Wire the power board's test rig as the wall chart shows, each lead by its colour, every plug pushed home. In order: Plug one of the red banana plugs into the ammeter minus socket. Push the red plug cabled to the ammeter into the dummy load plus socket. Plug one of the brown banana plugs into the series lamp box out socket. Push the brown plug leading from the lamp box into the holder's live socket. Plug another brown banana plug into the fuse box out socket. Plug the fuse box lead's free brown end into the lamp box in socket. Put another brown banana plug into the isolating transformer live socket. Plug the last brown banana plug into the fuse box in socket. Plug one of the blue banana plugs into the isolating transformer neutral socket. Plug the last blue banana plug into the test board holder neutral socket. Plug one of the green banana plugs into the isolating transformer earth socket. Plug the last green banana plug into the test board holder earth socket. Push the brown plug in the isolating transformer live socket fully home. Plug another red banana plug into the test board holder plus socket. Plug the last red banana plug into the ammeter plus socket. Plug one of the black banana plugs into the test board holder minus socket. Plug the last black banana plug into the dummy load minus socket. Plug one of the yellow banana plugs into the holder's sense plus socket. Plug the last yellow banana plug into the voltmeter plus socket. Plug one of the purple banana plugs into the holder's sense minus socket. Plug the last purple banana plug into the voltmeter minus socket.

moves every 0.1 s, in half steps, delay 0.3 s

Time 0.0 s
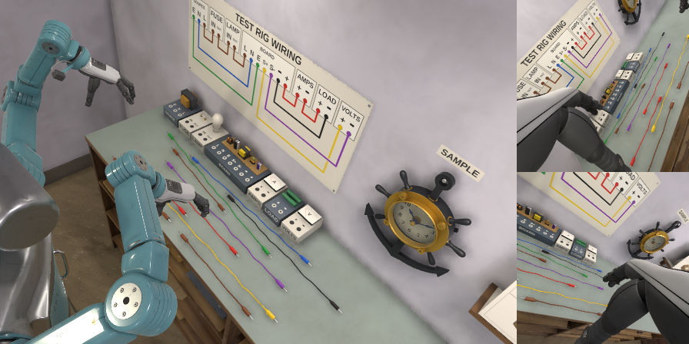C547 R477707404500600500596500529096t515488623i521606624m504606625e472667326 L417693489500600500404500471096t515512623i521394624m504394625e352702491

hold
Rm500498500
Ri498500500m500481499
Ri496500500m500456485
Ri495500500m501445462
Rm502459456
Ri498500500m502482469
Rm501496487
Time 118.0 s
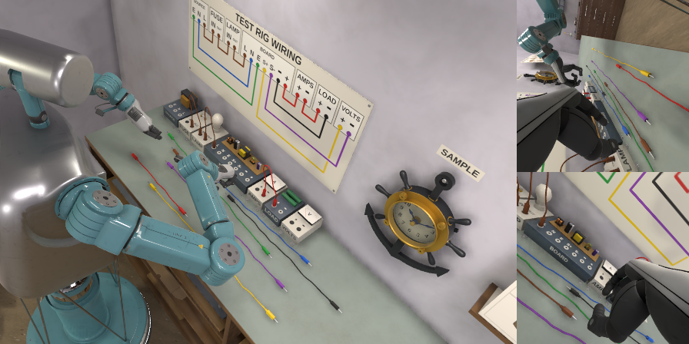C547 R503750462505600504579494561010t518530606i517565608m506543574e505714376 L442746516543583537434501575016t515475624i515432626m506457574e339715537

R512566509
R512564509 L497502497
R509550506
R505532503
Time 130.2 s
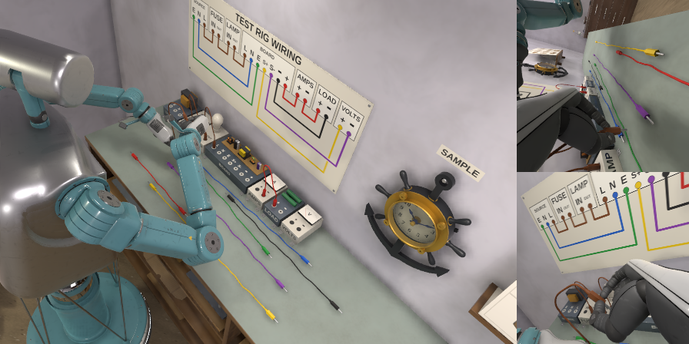C547 R469724510450550571580496560001t519534606i519556608m506544565e491732397 L457762521544585528434510574000t515464624i516443625m507456563e351724535

R499532522500512500500 L478482583506500501500
R496532524498514500500 L478482581506500501500
R496532524498514501500e470514520 L478482581506500501500
R496534524500512502500e473514518 L480484580506500501500
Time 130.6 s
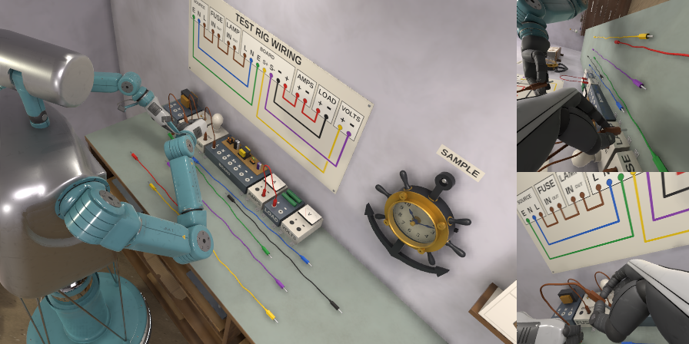C547 R469731515456549575586497552001t519534606i519556608m506544565e485737401 L453757539543584532434506575000t515464624i516443625m507456563e347717538

R497534522500512500500e471514518 L489490571506500501500
R497532522500514502500t499503499 L500498560506500501500
R496530524500514502500 L513504548t502488496m500499500
R496532524500514502500 L523512539
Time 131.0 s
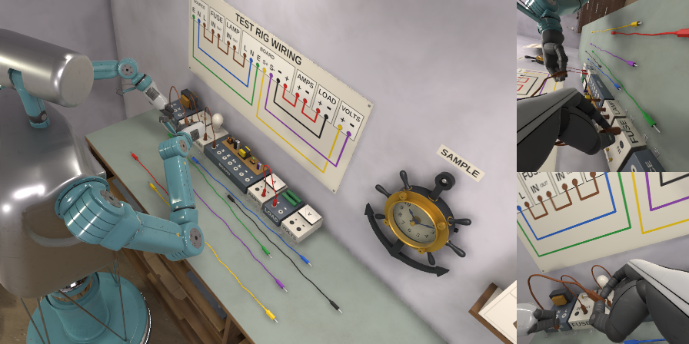C547 R469738521463550578590498544001t519534606i519556608m506544565e478741405 L448753556543583535434502575000t515464624i516443625m507456563e346714540

R497532522500512500500 L529516532
R499528520500510500500 L529516526
R498520516500508500500 L522512518
R498514510500506502500 L516508512
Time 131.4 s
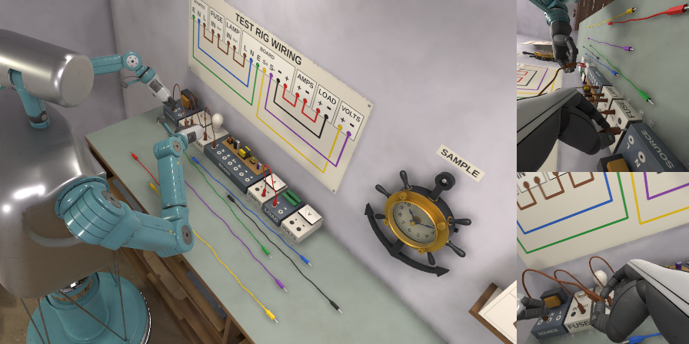C547 R468744526470550582594500534001t518534606i519556608m506544565e471744409 L450754567542583537434500575000t515464624i516443625m507455563e352714540

R499508504 L507506506
R501504502498502500500 L501502502
hold
R500498500 L500500500
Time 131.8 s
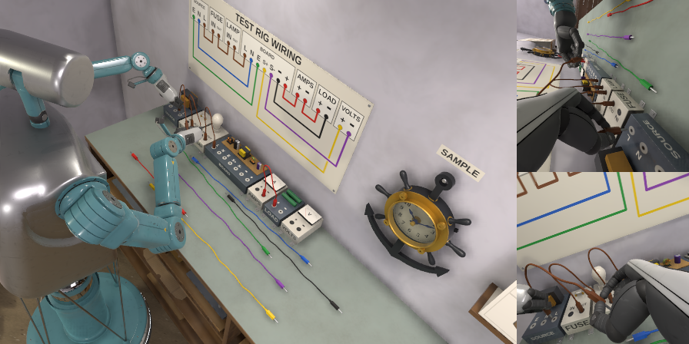C547 R468749529475550583596500529001t518534606i519556608m506544565e466745412 L455757571542583537434500575000t515464624i516443625m507455563e360715540

hold
hold
L500504502496500501500
L500508502494500501500
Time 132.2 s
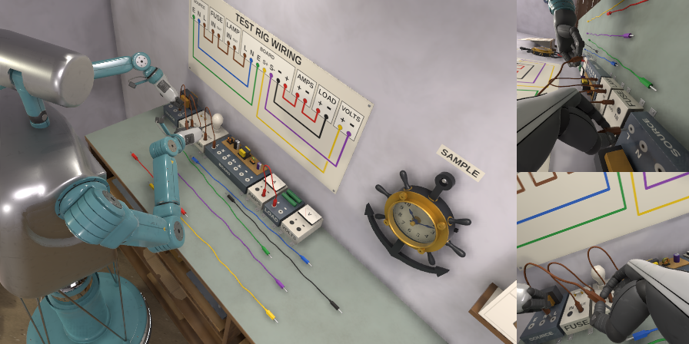C547 R468750529476550583596500528001t518534606i519556608m506544565e465745413 L455757572542583537434500575000t515464624i516443625m507455563e360715540

L500510502494500499500
L500510502496500499500
L500510502
L500508500
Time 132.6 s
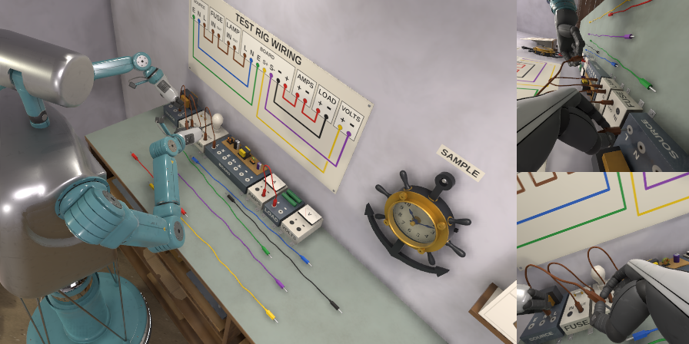C547 R468750529476550583596500528001t518534606i519556608m506544565e465745413 L455758572542584534434502575000t515464624i516443625m507455563e361716539

L500508500
L500506500
L500504500
hold
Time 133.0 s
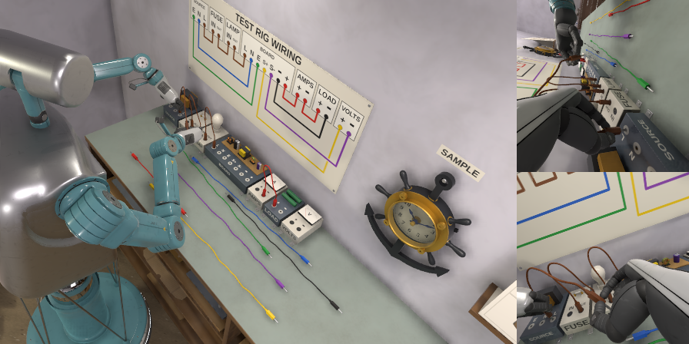C547 R468750529476550583596500528001t518534606i519556608m506544565e465745413 L455760572542584533434503575000t515464624i516443625m507455563e362716539

hold
Lt504482494i503517494
Lt504479492i503519492
Li503520491
L500504500
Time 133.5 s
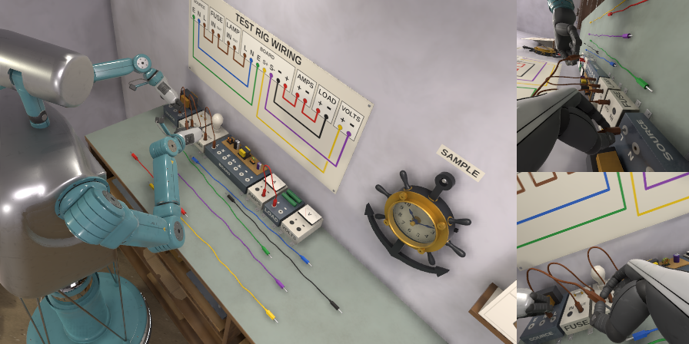C547 R468750529476550583596500528001t518534606i519556608m506544565e465745413 L455761572542584533434503575000t515464624i516443625m507455563e362717539

L498508501
L496514501
L495520503
L493526504
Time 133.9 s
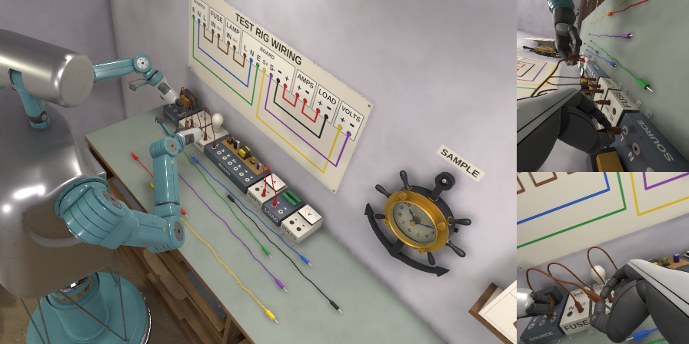C547 R468750529476550583596500528001t518534606i519556608m506544565e465745413 L456761572543584533434503575000t516463624i520444625m507455563e362717539

L493526504t506479492i499520491
L491528504
L493528502
L495528503t508479492i502519492
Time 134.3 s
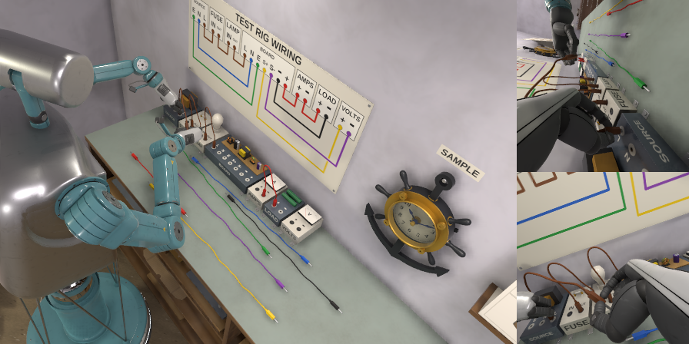C547 R468749529476550583596500528001t518534606i519556608m506544565e465745413 L455763572543584533434504575000t514463623i521444625m507455563e362718538

L496528501t504479492i503520491
hold
hold
hold
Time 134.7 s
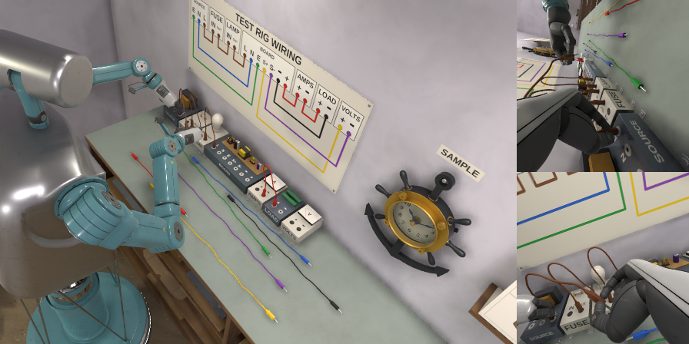C547 R468750529476550583596500528001t518534606i519556608m506544565e465745413 L454765572543584533434504575000t515463624i516443625m507455563e361718538

hold
hold
Lt506480492
hold
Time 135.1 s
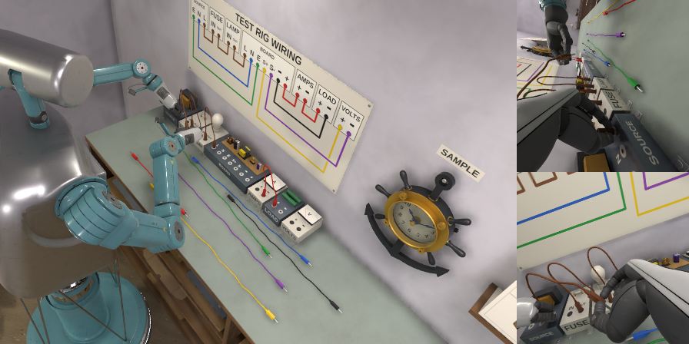C547 R468749529476550583596500528001t518534606i519556608m506544565e465745413 L454766572543584533434504575000t513463623i521444625m507455563e362719538

L500506502
L501500502t507479492
L503494503500500500500
L503492503
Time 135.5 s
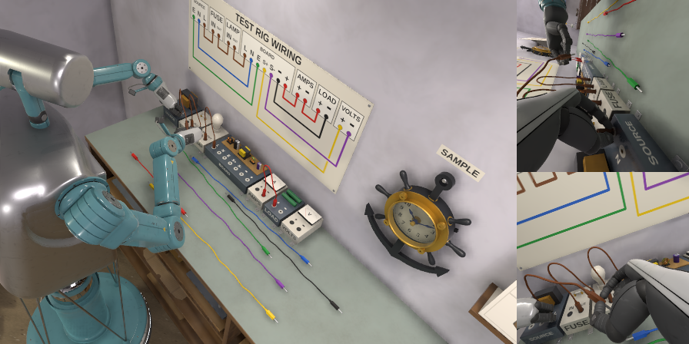C547 R468749529476550583596500528001t518534606i519556608m506544565e465745413 L454766572543584533434504575000t512463623i521445625m507455563e362719538

hold
hold
L503496503t504484494i498515493
L503498503t501495498i499505498
L503500503t500501500i501500500
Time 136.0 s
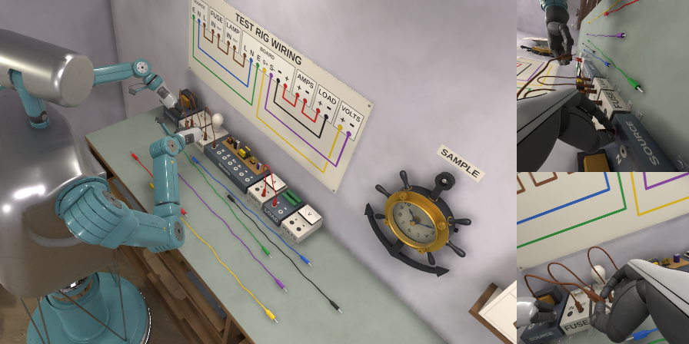C547 R468750529476550583596500528001t518534606i519556608m506544565e465745413 L454766572542585533434504575000t515462624i521446624m507455563e362719538

R500500502502500500500 Lt500501500i503499500
R496494509506496501500 Lt500501500i501498500
R489486518509490504500 Lt500502500i501498500
R480472532517484508500e511488513 L500494500t500506500i501494501m500500502
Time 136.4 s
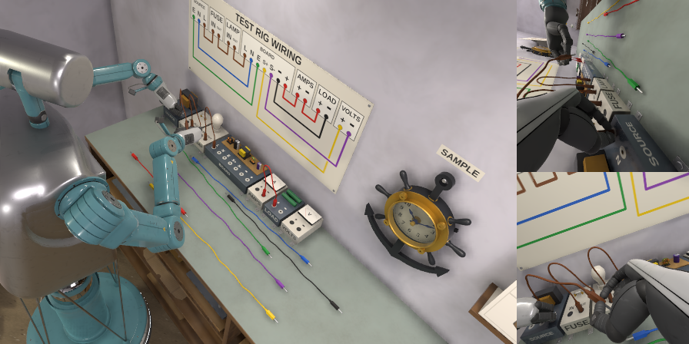C547 R468749529476550583596500528001t518534606i519556608m506544565e465745413 L454766571542584533434504575000t515464624i520445625m507455563e362719538

R474464541522480510500 L495486497t500508500i498490501m500501506
R476466537521482507500 L486472490t500507500i496492500
R481474528517486506500 L481460483t500503500i496496500m499500506
R490484514509492504500 L480448474495502497500i497499500m499500506e463480509
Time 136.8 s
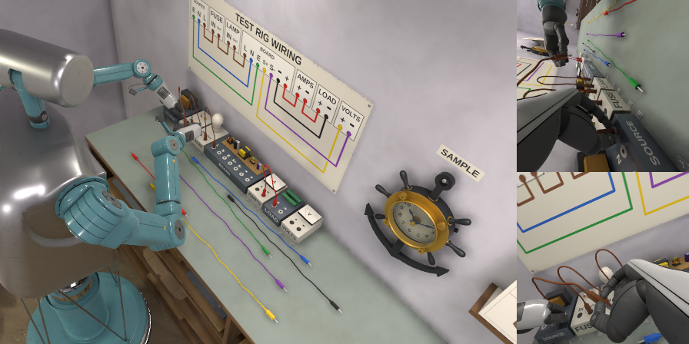C547 R465746533469543585594501534001t518534606i519556608m506544565e466744414 L455766572543584533434504575003t515467624i521442625m507455563e362719538

R497494505 L483442467489506493500i497500500e465480508
L490434458482512487500i498500500m500500502e474486506
L493430451475516484500m500500501
R500500500502500500500 L496426448471518483500
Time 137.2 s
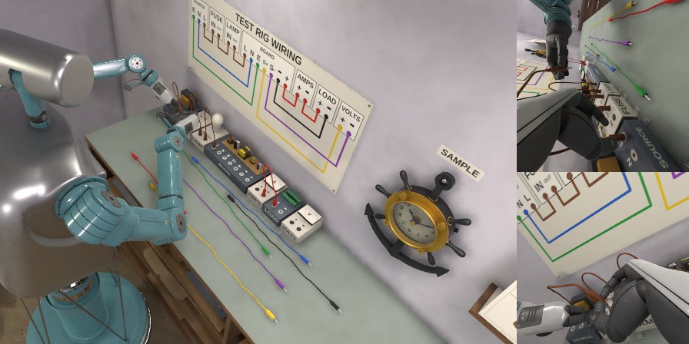C547 R461740539458531585590500544001t518534606i519556608m506544565e467742417 L451757568543584532434505575013t515473624i517434625m506456571e355716539

L497426446472518481500m500500501
R500500500500500500500 L499426446472518481500
L501432447473518483500
L510454451477514486500
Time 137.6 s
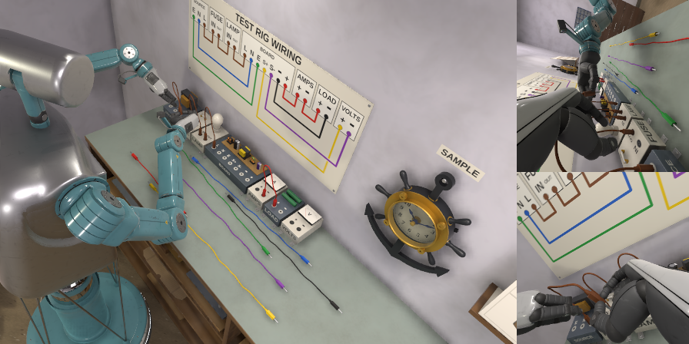C547 R461740540458531585590500544001t518534606i519556608m506544565e467742417 L450743557555583514444524579013t515473624i515433625m506456574e350714540

L521478458484510490500
L532504469491506494500
L538522480e528512495
L532528487
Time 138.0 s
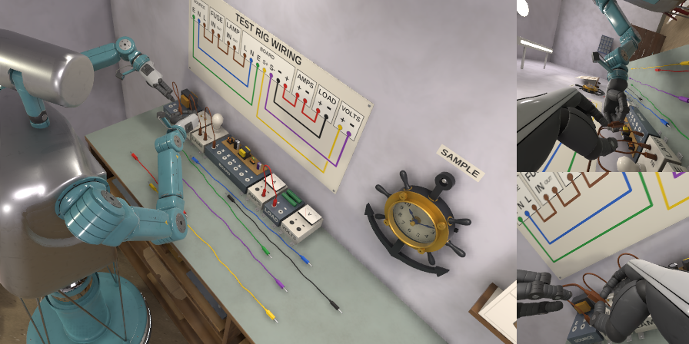C547 R461740540458531585590500544001t518534606i519556608m506544565e466742417 L451729545565576491458545579013t515473624i515433625m506456574e350715539

L522524493
L515518498
L511512498
L506506499
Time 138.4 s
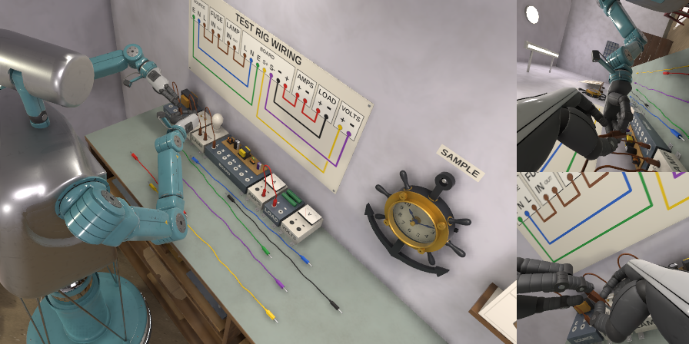C547 R461740540458531585590500544001t518534606i519556608m506544565e466742417 L458731540566574487461549578013t515473624i515433625m506456574e356718538

hold
hold
hold
L498500500504500501500t500498500i500503500
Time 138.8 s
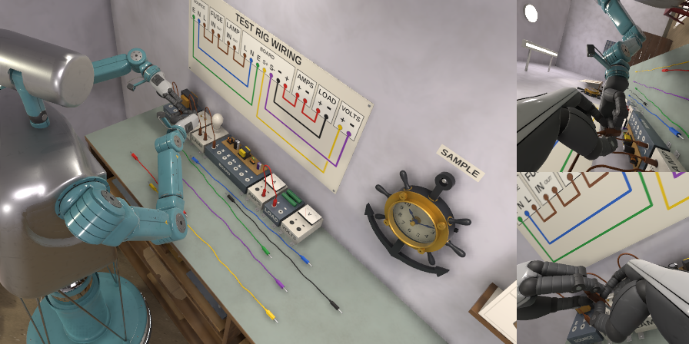C547 R461740540458531585590500544001t518534606i519556608m506544565e466742417 L460734540566574487461549578013t515473624i515433625m506456574e358719537

L498500500508500502500t500497500i500504500
L498498500508500500500t500497500i500505500
Lt500497500i500505500
L500500500500500500500t500497500i500505500
Li501505500
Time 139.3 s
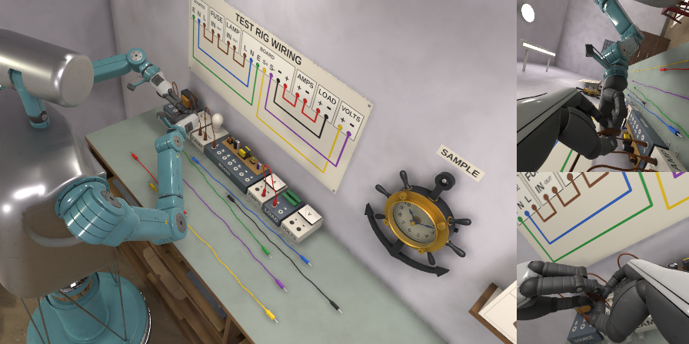C547 R461740540458531585590500544001t518534606i519556608m506544565e466742417 L460734540566574489461547579010t515471624i515436625m506456574e358719538

L500500500t500497500i501505500
Lt500497500i501505500
Lt500499501i500501500
Lt500497499i500505498m500500499
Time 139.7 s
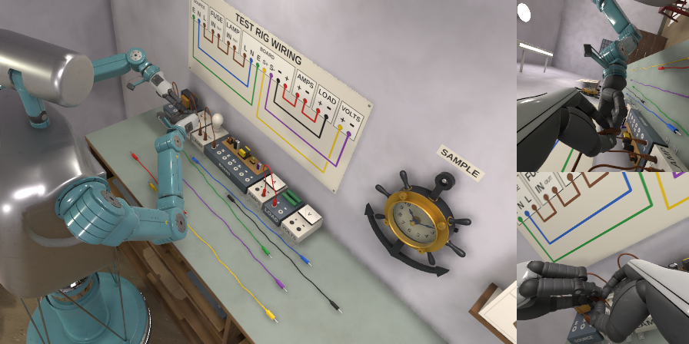C547 R461740540458531585590500544001t518534606i519556608m506544565e466742417 L460734540566574490461546580004t515468624i516441626m506456574e357719538

Lt501492497i502510496m500500497
Lt501488496i502513495
Rt501502499i501497498 Lm500500497
Rt500501499i500499499 Lt501488496m500500497
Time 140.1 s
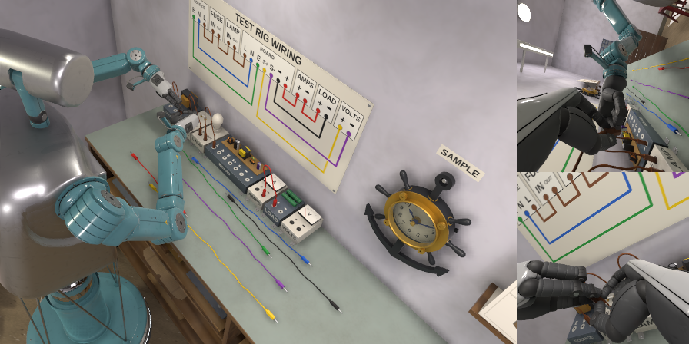C547 R461740540458531585590500544001t518534606i519556608m506544565e466742417 L460734540566574490461546580002t515467625i516444626m506456574e357719538

Rt500499500i500501500 Lm500500497
Rt500498500i500502500 Lm500500497
Rt500497500i500502500 Lm500500497
Rt500497500i499504500m500500501
